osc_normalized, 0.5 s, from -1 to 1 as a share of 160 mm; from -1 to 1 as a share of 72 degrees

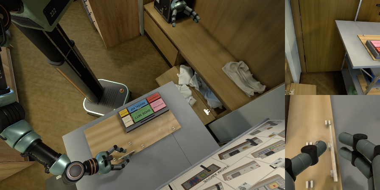R 492 -490 93, 62 45 -64, 63 -77 6, 16, tips 0 -17 145, 12 16 146, -12 16 147. L 636 268 257, 55 -81 -21, -82 -57 6, 126, tips 0 75 145, 12 -74 147, -12 -74 147. Base. Camera 602 -469 830, -14 38 -91, 96 26 -4

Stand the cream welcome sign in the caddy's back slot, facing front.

[0.003, 0.000, -0.188, 0.000, 0.000, 0.000, 0.75, 0.000, 0.000, 0.000, 0.000, 0.000, 0.000, 0.000, 0.000, 0.000, 0.000, 0.000, 0.000, 0.000, 0.000, 0.000, -1.00, 0.000, 0.000, 0.000, 0.000, 0.000, 0.000, 0.000, 0.000, 0.000, 0.000, 0.000, 0.000]
